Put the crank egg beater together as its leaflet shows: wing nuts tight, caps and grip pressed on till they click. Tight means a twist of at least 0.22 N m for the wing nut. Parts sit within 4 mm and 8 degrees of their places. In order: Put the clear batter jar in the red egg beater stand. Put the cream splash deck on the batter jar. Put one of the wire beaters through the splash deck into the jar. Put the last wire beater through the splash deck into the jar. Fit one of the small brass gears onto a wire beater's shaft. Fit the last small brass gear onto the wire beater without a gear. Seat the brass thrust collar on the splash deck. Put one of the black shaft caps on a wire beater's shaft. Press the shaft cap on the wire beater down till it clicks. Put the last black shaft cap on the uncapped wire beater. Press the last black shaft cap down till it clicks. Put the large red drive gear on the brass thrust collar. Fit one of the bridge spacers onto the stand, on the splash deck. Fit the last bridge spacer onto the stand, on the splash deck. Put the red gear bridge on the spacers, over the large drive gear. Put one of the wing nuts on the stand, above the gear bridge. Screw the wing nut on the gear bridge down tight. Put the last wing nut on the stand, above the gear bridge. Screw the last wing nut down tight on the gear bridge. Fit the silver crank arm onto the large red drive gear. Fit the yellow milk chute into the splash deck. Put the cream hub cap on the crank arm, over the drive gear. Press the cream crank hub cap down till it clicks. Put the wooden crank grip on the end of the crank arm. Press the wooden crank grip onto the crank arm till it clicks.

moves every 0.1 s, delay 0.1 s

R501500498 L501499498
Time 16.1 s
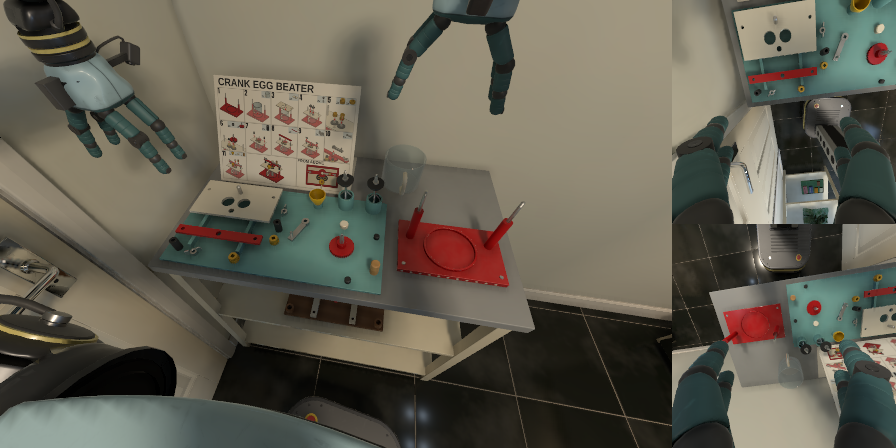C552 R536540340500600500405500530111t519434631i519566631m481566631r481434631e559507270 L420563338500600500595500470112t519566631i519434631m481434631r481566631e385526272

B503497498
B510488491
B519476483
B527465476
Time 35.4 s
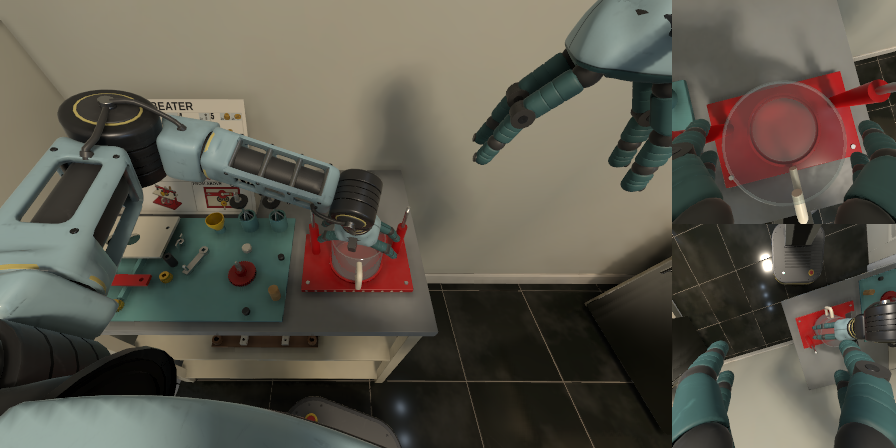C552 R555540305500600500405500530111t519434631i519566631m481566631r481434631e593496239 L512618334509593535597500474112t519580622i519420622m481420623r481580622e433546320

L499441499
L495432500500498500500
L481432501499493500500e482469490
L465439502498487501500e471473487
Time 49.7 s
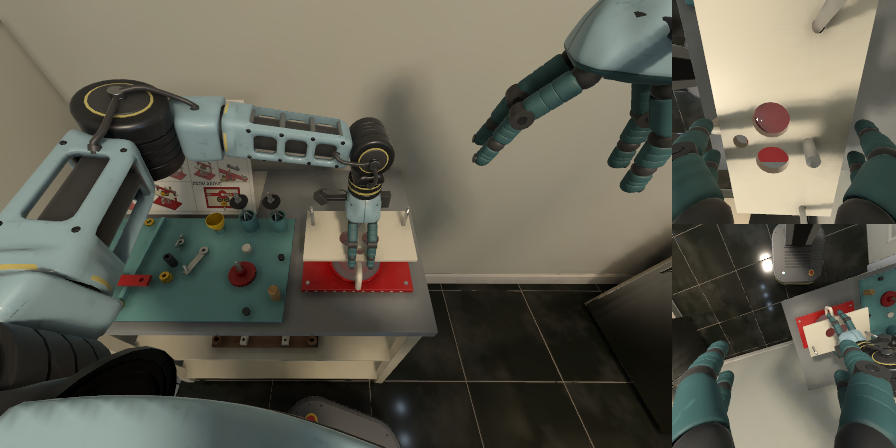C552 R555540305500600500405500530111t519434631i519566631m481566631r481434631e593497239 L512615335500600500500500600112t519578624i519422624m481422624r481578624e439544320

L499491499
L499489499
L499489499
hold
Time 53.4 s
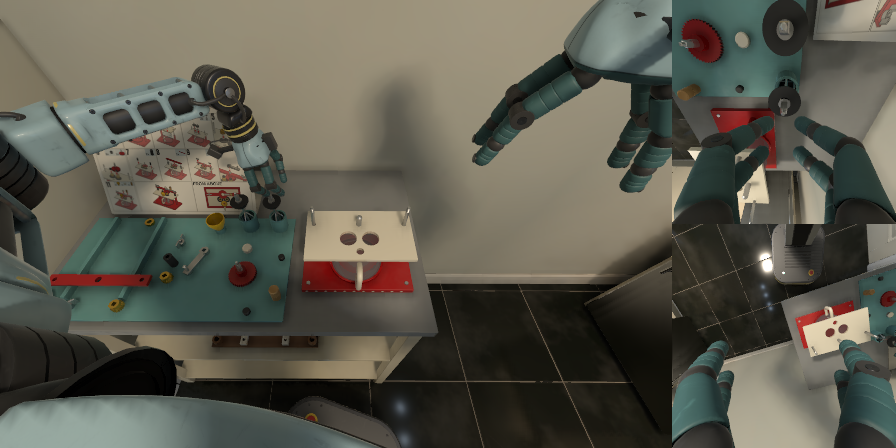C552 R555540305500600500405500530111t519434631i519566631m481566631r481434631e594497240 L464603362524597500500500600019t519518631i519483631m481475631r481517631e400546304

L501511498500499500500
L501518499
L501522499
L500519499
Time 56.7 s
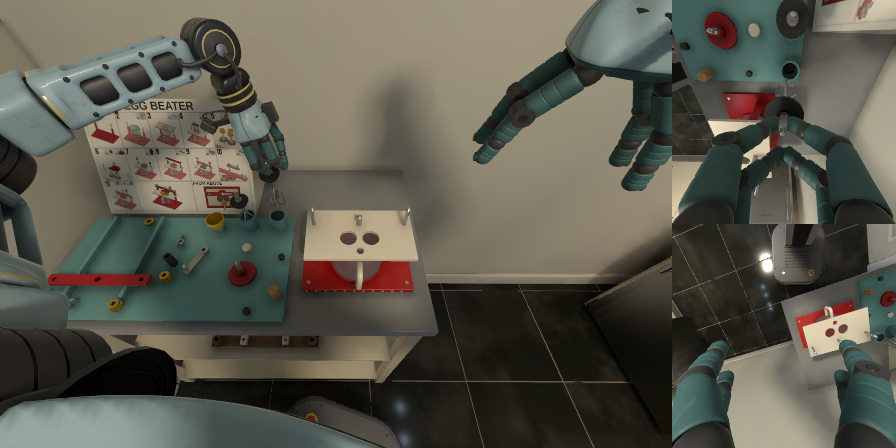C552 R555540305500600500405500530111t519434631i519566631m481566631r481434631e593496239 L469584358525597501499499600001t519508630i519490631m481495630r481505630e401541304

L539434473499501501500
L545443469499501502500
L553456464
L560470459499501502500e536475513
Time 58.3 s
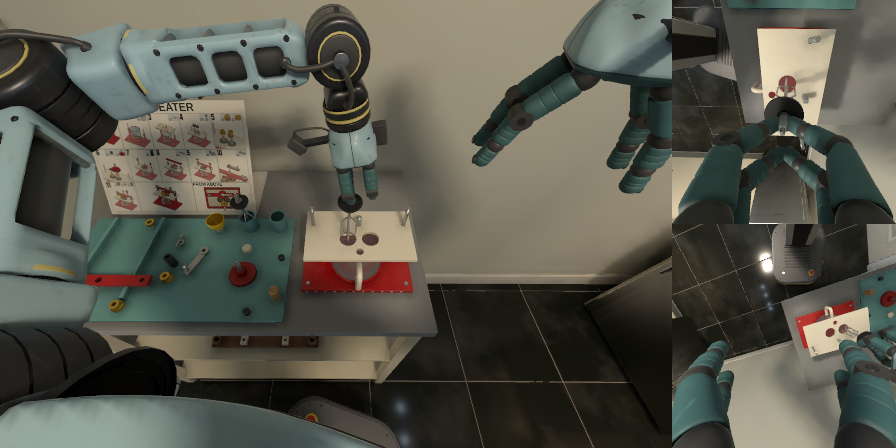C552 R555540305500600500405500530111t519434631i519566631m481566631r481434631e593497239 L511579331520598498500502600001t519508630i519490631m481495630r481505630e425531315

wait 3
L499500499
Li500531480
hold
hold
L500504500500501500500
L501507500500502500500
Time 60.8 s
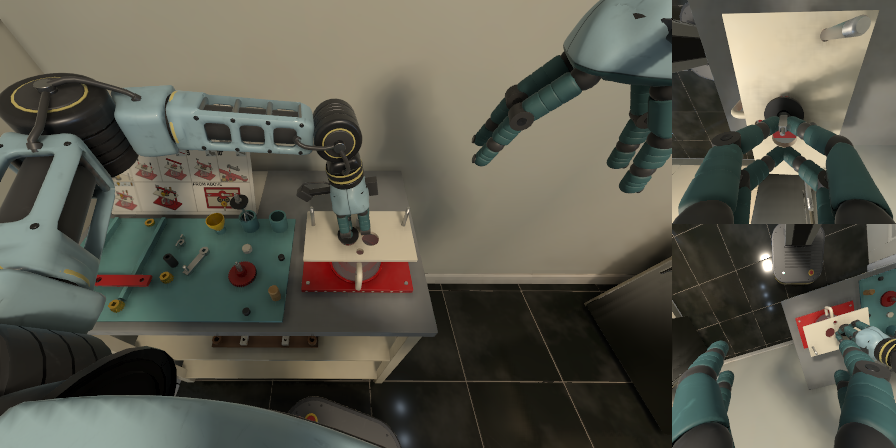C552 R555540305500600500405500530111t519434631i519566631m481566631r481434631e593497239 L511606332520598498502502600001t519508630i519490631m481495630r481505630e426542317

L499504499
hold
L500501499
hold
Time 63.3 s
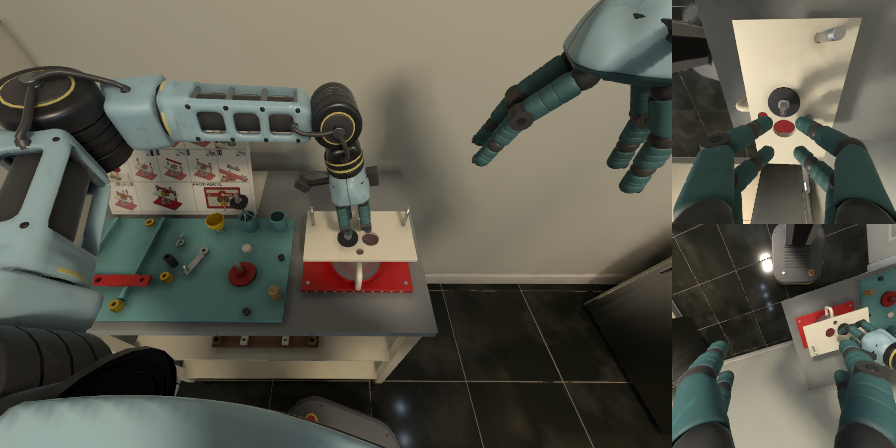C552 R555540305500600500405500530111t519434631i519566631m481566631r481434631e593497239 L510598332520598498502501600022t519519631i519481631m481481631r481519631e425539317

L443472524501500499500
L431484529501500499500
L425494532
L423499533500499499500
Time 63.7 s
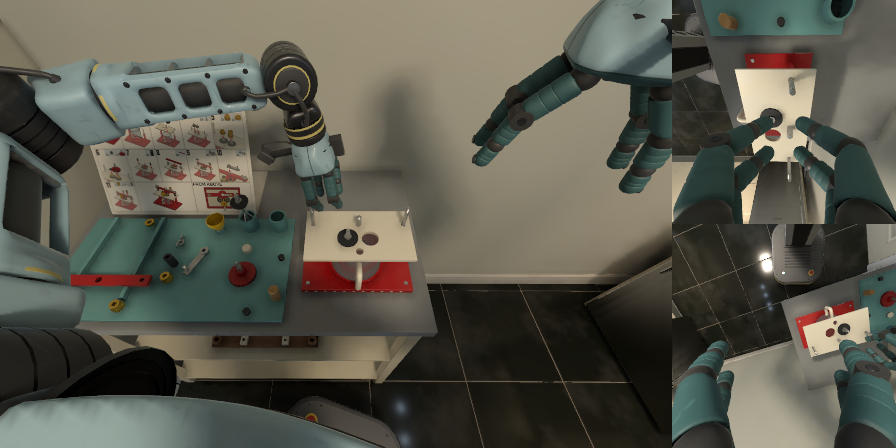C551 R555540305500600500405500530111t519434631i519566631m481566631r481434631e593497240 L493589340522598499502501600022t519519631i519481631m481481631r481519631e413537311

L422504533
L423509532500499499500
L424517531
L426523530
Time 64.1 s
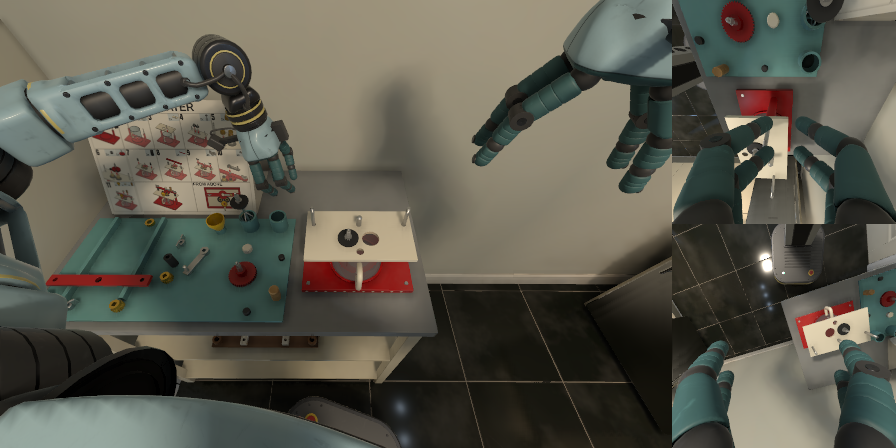C552 R555540305500600500405500530111t519434631i519566631m481566631r481434631e594497240 L473590349524597499501501600022t519519631i519481631m481481631r481519631e400542303

L433527527501499500500
L443528523
L457526517
L471523511
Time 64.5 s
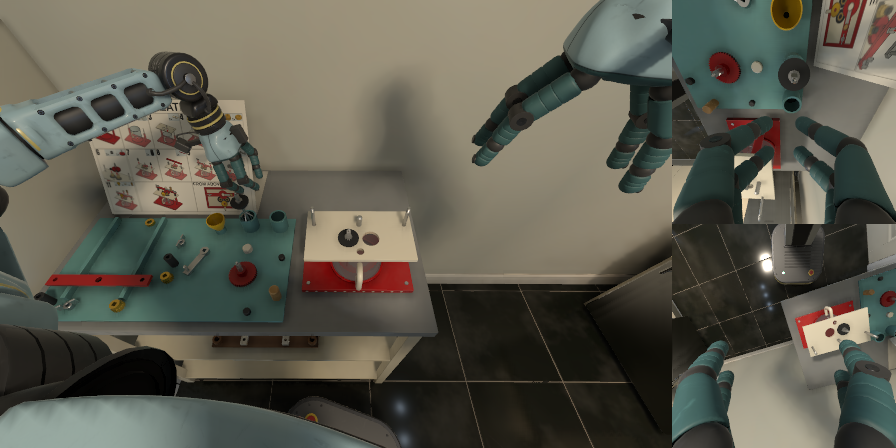C552 R555540305500600500405500530111t519434631i519566631m481566631r481434631e594497240 L450598359525597499500501600022t519519631i519481631m481481631r481519631e393546297

L483515506e499500498
hold
hold
L500500499
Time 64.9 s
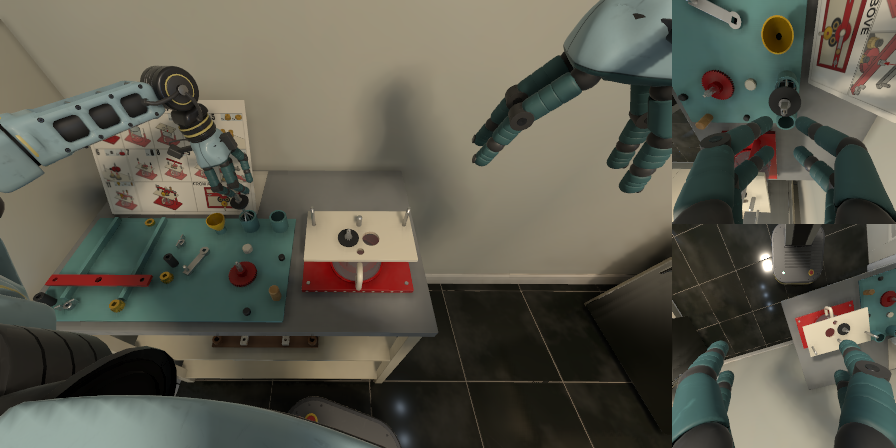C552 R555540305500600500405500530111t519434631i519566631m481566631r481434631e594497239 L444603362524597500500500600022t519519631i519481631m481481631r481519631e392547295

hold
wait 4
L502498498
hold
hold
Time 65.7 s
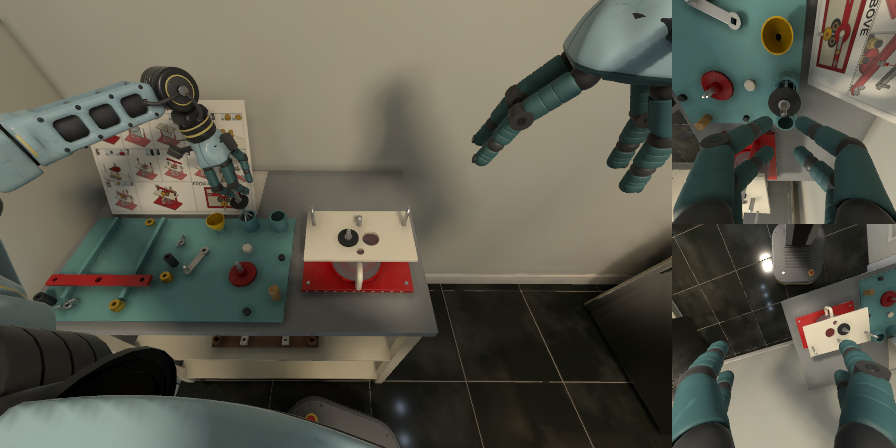C552 R555540305500600500405500530111t519434631i519566631m481566631r481434631e594497240 L444603362524597500500500600022t519519631i519481631m481481631r481519631e392547295

L501499499
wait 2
L501504499500497499500
L502509500501494499500
L501515500501494499500
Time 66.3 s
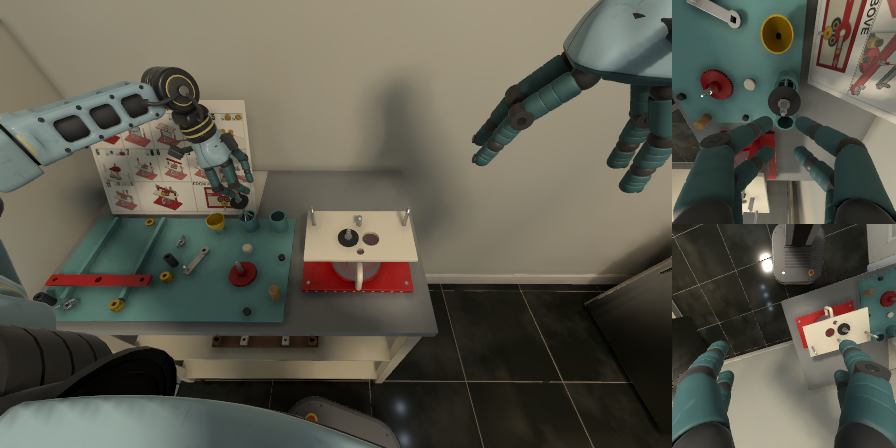C552 R555540305500600500405500530111t519434631i519566631m481566631r481434631e594497240 L444604362525597500499500600022t519519631i519481631m481481631r481519631e392547295

L501518500
L500518499500498500500
L501515499
hold
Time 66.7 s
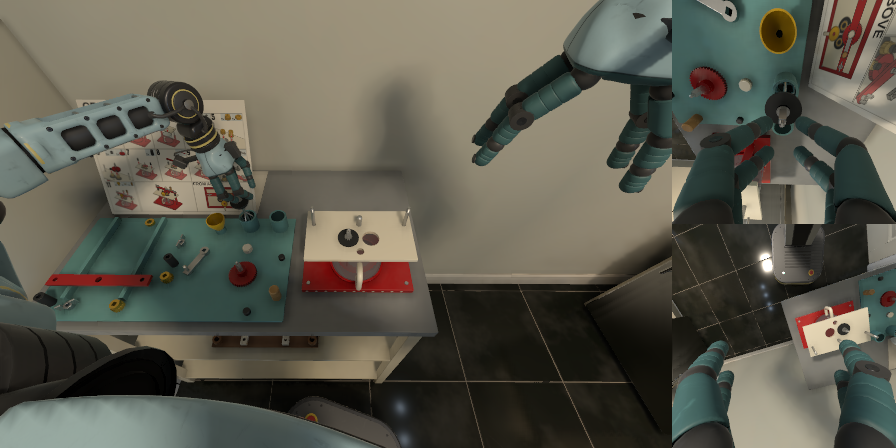C552 R555540305500600500405500530111t519434631i519566631m481566631r481434631e594497240 L445609362525597502494500600022t519519631i519481631m481481631r481519631e392548295

hold
hold
hold
hold
L500491499
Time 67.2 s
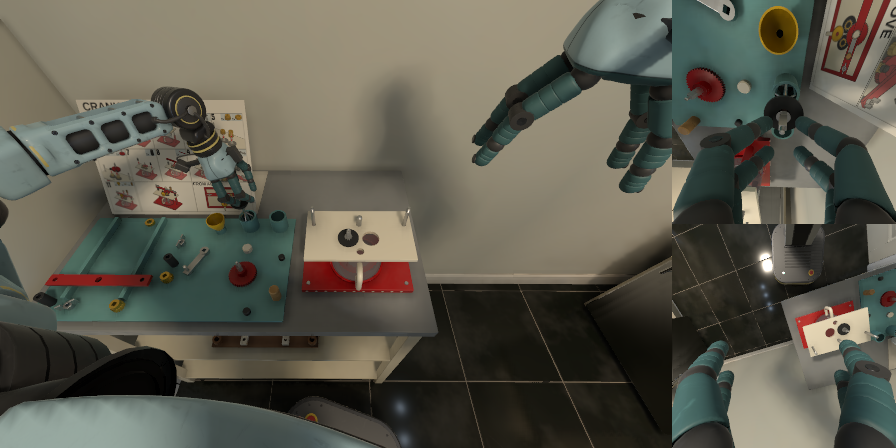C551 R555540305500600500405500530111t519434631i519566631m481566631r481434631e594497240 L445611362525597502494500600022t519519631i519481631m481481631r481519631e392549296

L500482499
L501476499
L501476498
L501483498
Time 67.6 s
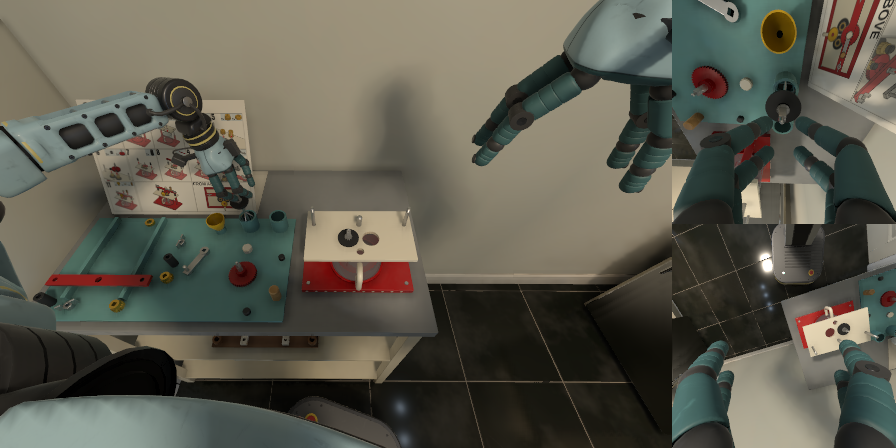C552 R555540305500600500405500530111t519434631i519566631m481566631r481434631e594497240 L445606362525597502494500600022t519519631i519481631m481481631r481519631e392548295

hold
hold
hold
hold
L500495498500503500500
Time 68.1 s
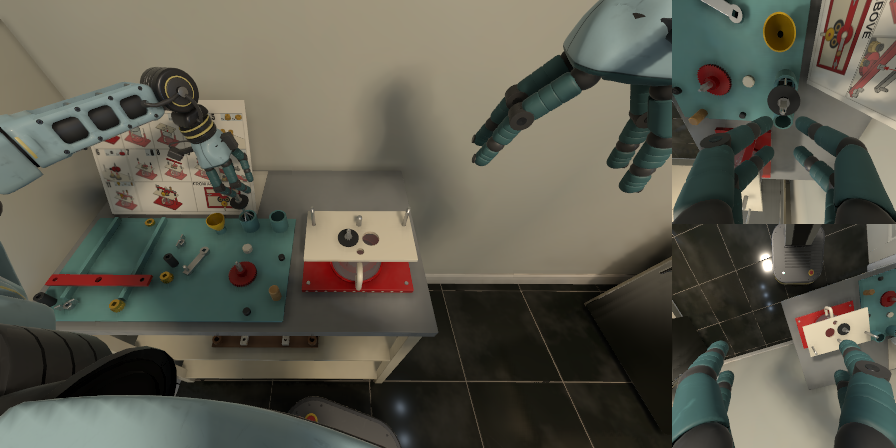C552 R555540305500600500405500530111t519434631i519566631m481566631r481434631e594497240 L445603362525597502494500600022t519519631i519481631m481481631r481519631e392547295

L500493498500505501500
L500496497500505501500
L500500498500504501500
L500502498
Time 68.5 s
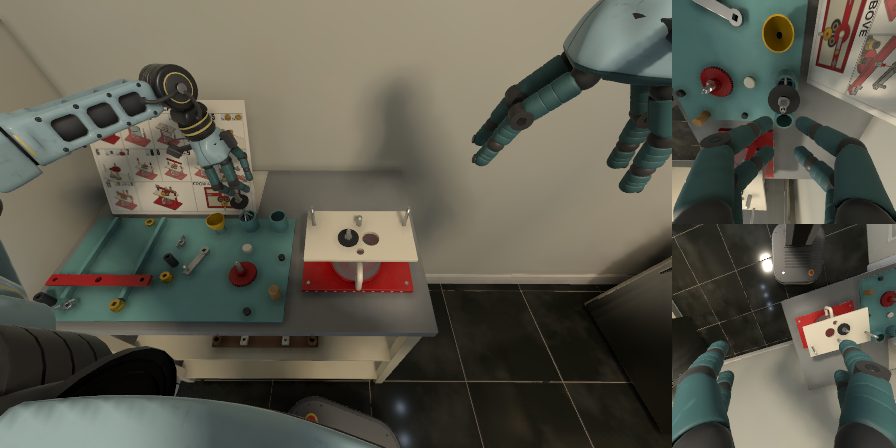C551 R555540305500600500405500530111t519434631i519566631m481566631r481434631e594497240 L444602362525597501498500600022t519519631i519481631m481481631r481519631e392547295

hold
hold
hold
hold
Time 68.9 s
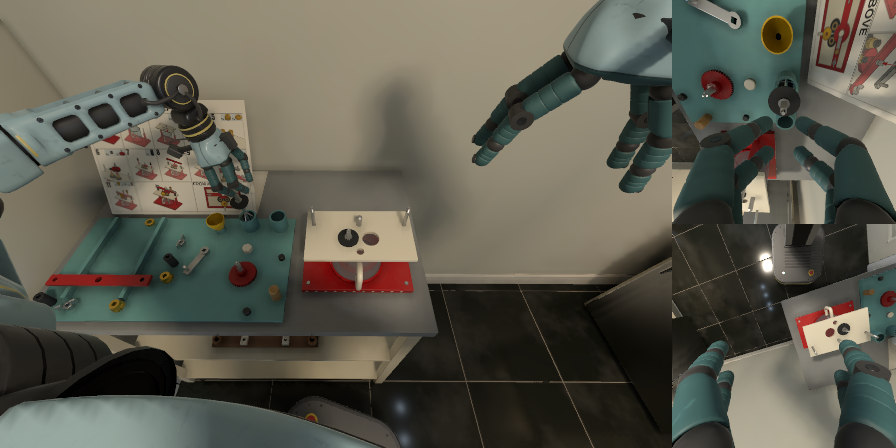C552 R555540305500600500405500530111t519434631i519566631m481566631r481434631e594497240 L444603362524597500500500600022t519519631i519481631m481481631r481519631e392547295

L502505499
L502510499500500499500
L502516499
L501518498
L501518498
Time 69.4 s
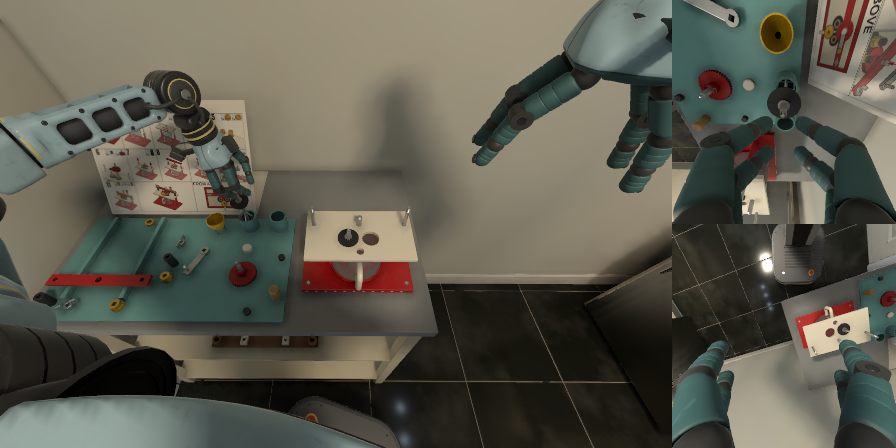C551 R555540305500600500405500530111t519434631i519566631m481566631r481434631e594497240 L445605362525597500500500600022t519519631i519481631m481481631r481519631e392548296

L500515498
L500510498
hold
hold
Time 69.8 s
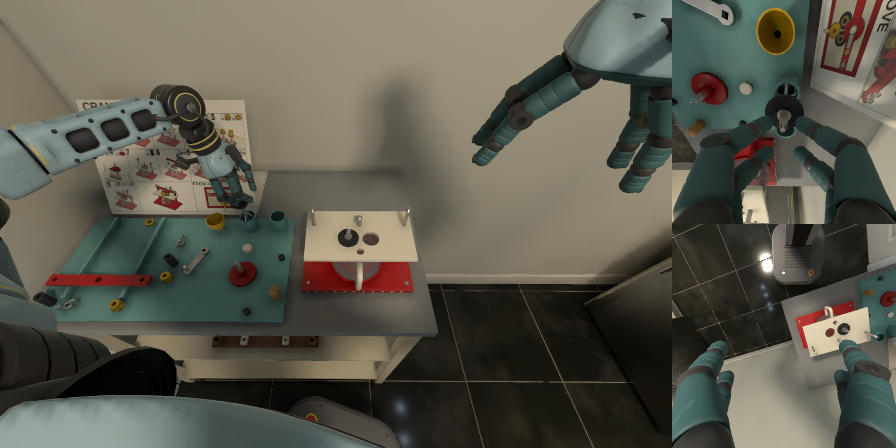C552 R555540305500600500405500530111t519434631i519566631m481566631r481434631e594497240 L445611362525597500500500600022t519519631i519481631m481481631r481519631e392549296

L501499499
L501499499
hold
Lt500496500i500505500m500505500r500495500
hold
Lt500496500i500505500m500505500r500495500
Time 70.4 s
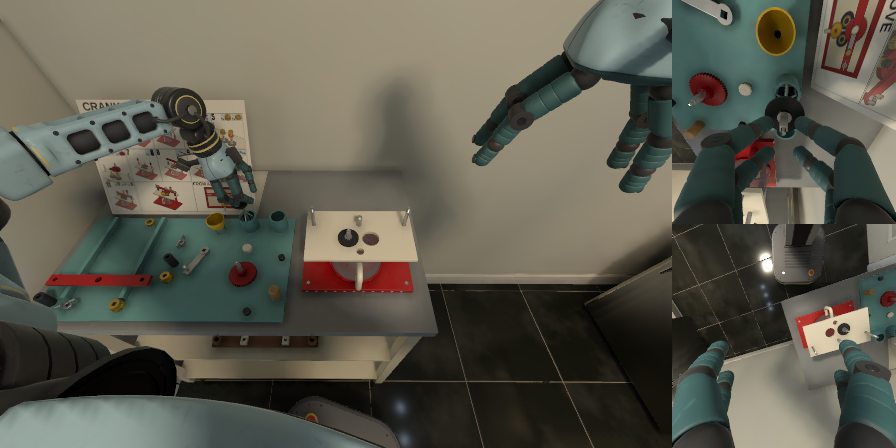C552 R555540305500600500405500530111t519434631i519566631m481566631r481434631e594497240 L445611362525597500500500600019t519518631i519482631m481483631r481517631e392549296

Lt500496500i500505500m500505500r500495500
Lt500496500i500505500m500505500r500495500
Lt500496500i500505500m500505500r500495500
Lt500496500i500505500m500505500r500495500
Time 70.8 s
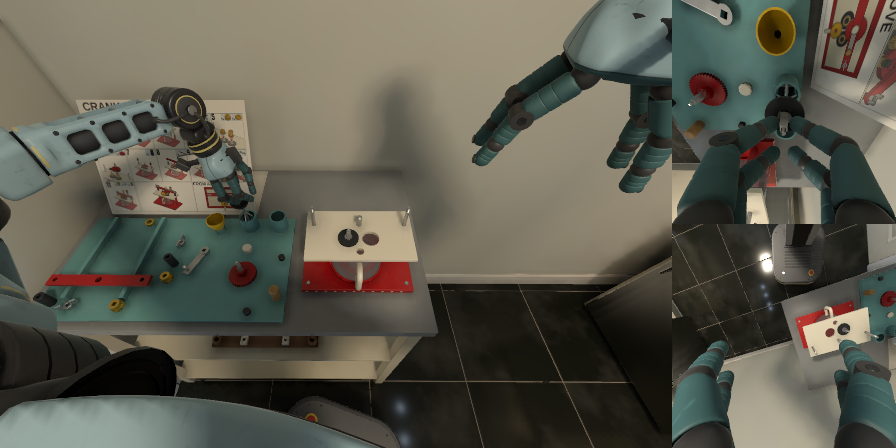C552 R555540305500600500405500530111t519434631i519566631m481566631r481434631e594497240 L445611362525597500500500600008t519513631i519488631m481489631r481511631e392549296

Lt500496500i500506500m500505500r500495500
Lt500501500i500501500m500505500r500495500
Lt500493497i500513494m500510495r500489495
Lt500485492i500524486m500521487r500479487
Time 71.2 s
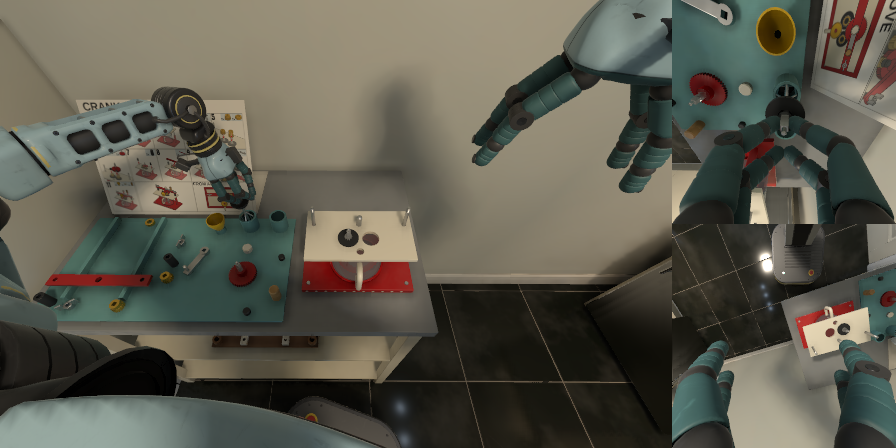C551 R555540305500600500405500530111t519434631i519566631m481566631r481434631e594497240 L445611362525597500500500600005t519511631i519490632m481493631r481507632e392549296

Lt500479488i500531480m500528480r500472480
L501498499t500480489i500529481
L501495499i500530481
L501491499
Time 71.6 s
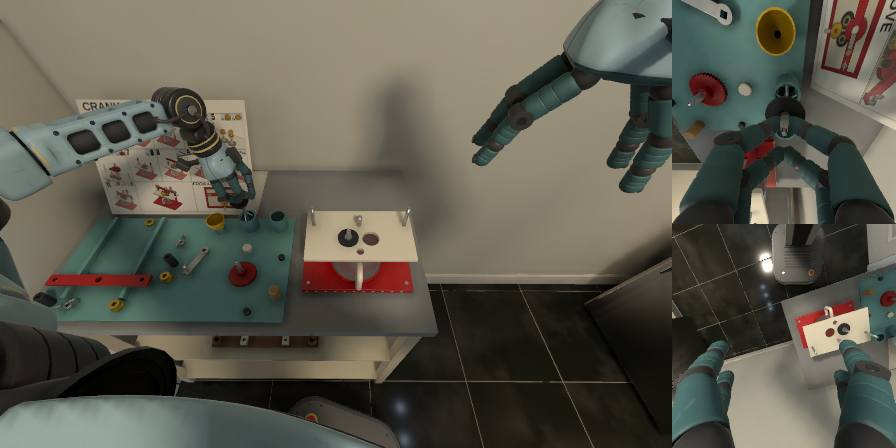C552 R555540305500600500405500530111t519434631i519566631m481566631r481434631e594497240 L445611362525597500500500600001t519509630i519492631m481495630r481505630e392549296

L501483498
L501474498
L502461498
L506450496
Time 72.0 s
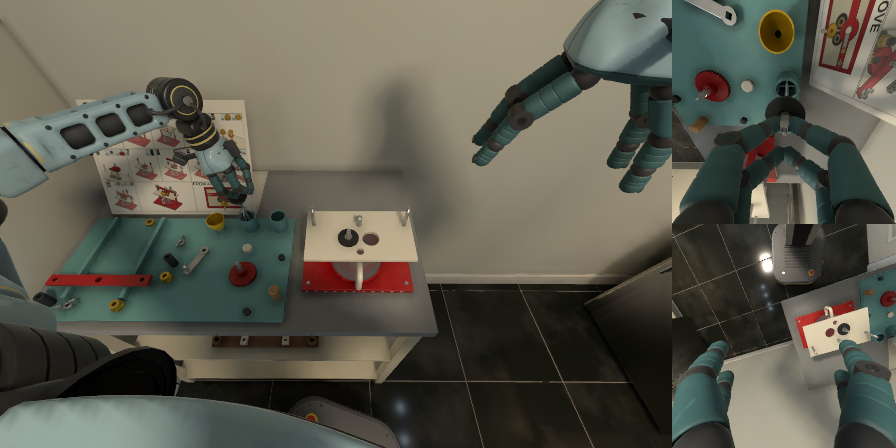C552 R555540305500600500405500530111t519434631i519566631m481566631r481434631e594497239 L445606362525597500500500600001t519509630i519492631m481495630r481505630e392548295

L518442492e505484504
L531438487500500501500
L541436483
L546437481499500501500
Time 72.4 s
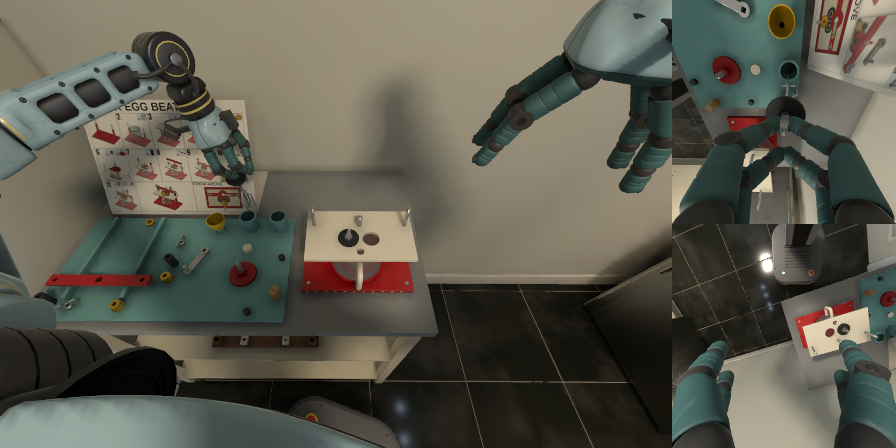C552 R555540305500600500405500530111t519434631i519566631m481566631r481434631e594497240 L449591360525597501500500600001t519509630i519492631m481495630r481505630e393545296

L549438479
L551440478499500501500
L555447476
L561456474499501501500e534472519
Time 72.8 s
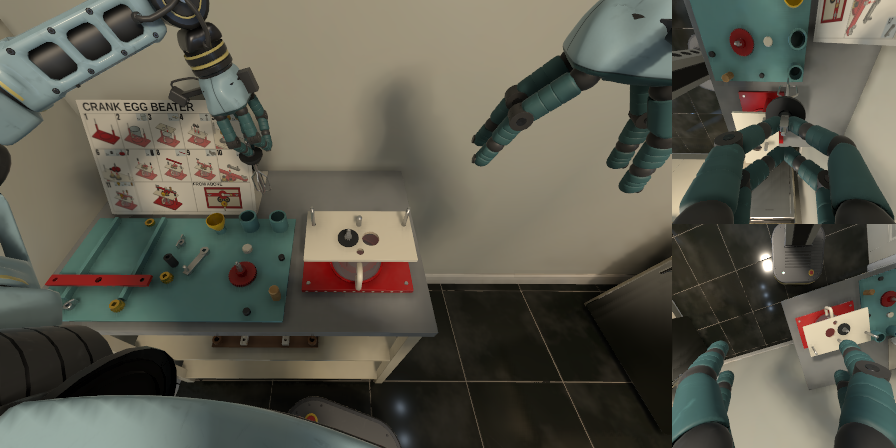C552 R555540305500600500405500530111t519434631i519566631m481566631r481434631e594497240 L463572355524597500499500600001t519509630i519492631m481495630r481505630e399538301

L567469472
L571480471499501501500
L573490470
L574496469500500501500
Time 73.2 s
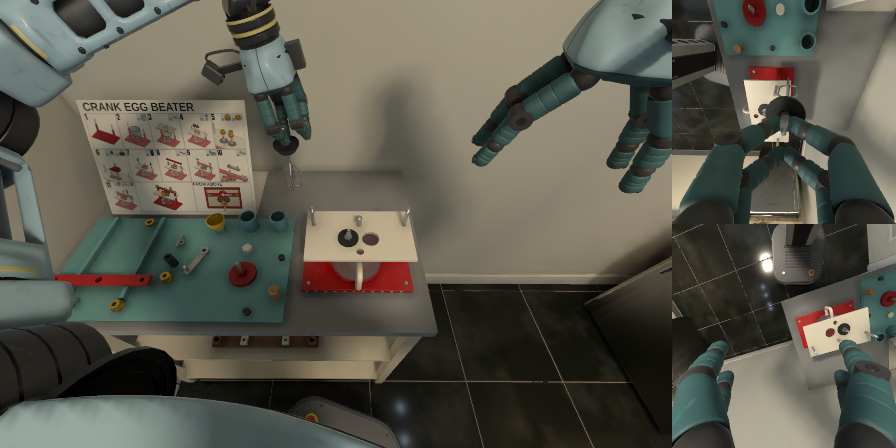C551 R555540305500600500405500530111t519434631i519566631m481566631r481434631e593497240 L486560346522598499500501600001t519509630i519492631m481495630r481505630e410530307

L575500469
L574504469499500501500e554486513
L569516471
L560530474
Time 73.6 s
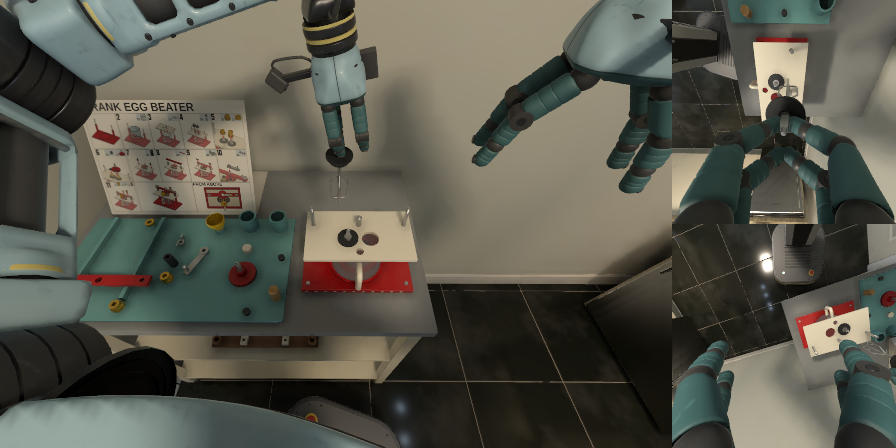C552 R555540305500600500405500530111t519434631i519566631m481566631r481434631e593497240 L509560337520598499500501600001t519509630i519492631m481495630r481505630e425525312

L543542481
L526547488
L512543494
L504535497
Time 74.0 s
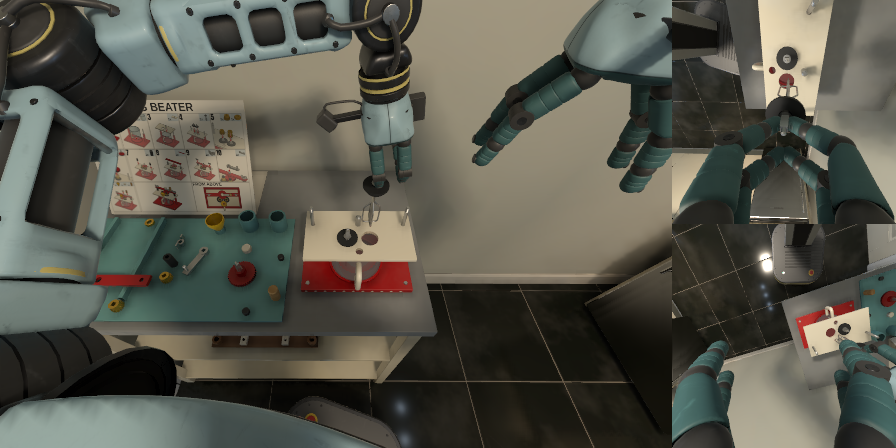C551 R555540305500600500405500530111t519434631i519566631m481566631r481434631e593497240 L521570332520598498500502600001t519509630i519492631m481495630r481505630e436525315

L500522498
Lt500481491i500530480
hold
hold
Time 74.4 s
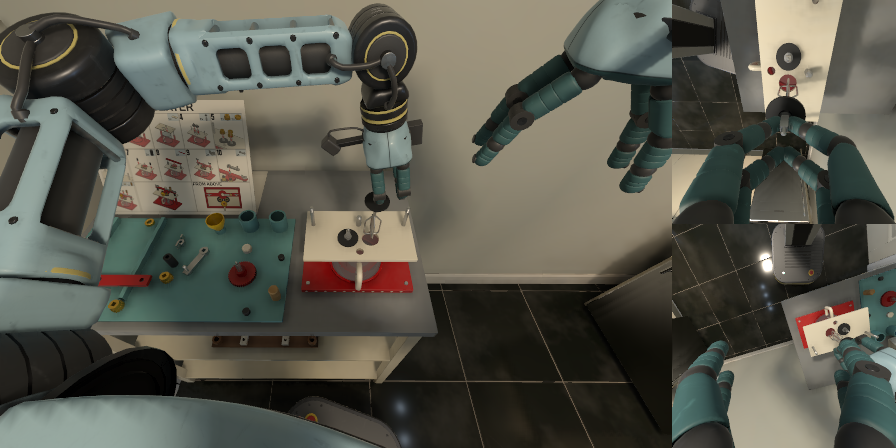C552 R555540305500600500405500530111t519434631i519566631m481566631r481434631e593497239 L523579331520598498500502600001t519509630i519492631m481495630r481505630e437529317

hold
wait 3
L498500500
hold
hold
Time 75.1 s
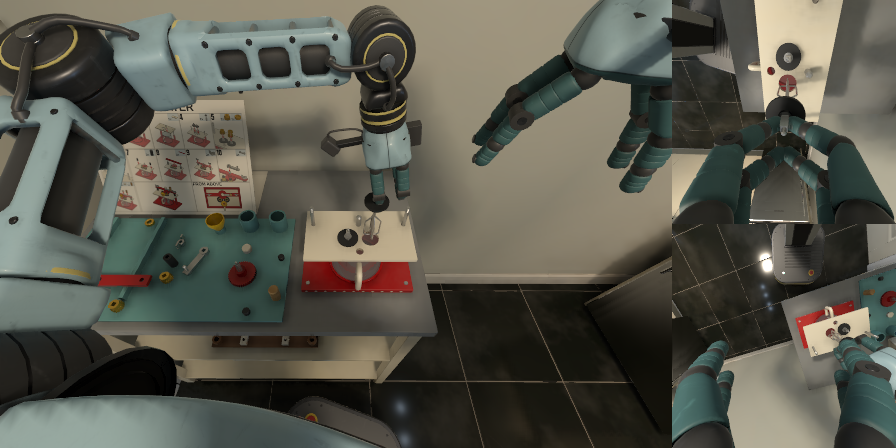C552 R555540305500600500405500530111t519434631i519566631m481566631r481434631e593497239 L523580331521598498500502600001t519509630i519492631m481495630r481505630e436529317

hold
hold
L500503498500502500500
L501507498499503500500
L501510498499503500500
